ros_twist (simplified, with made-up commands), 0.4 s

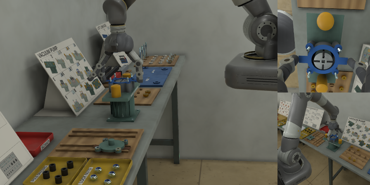R 565 165 162, 0 1 -100, 97 22 1, 121, tips 0 -74 176, 30 115 165, 0 70 178, -30 116 164. Base. Camera -161 1557 541, 41 -87 -27, -91 -41 -6

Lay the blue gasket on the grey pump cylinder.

twist: {linear: {x: 0.000, y: 0.000, z: 0.001}, angular: {x: 0.00, y: 0.00, z: 0.00}}
gripper: {position: 0.125}
thumb: {thumb_x: 0.000, thumb_y: -0.014, thumb_z: -0.002}
index: {index_x: 0.000, index_y: -0.008, index_z: 0.007}
middle: {middle_x: 0.000, middle_y: 0.017, middle_z: -0.002}
ring: {ring_x: 0.000, ring_y: 0.000, ring_z: 0.000}
cmd_vel: {linear: {x: 0.000, y: 0.000}, angular: {z: 0.000}}
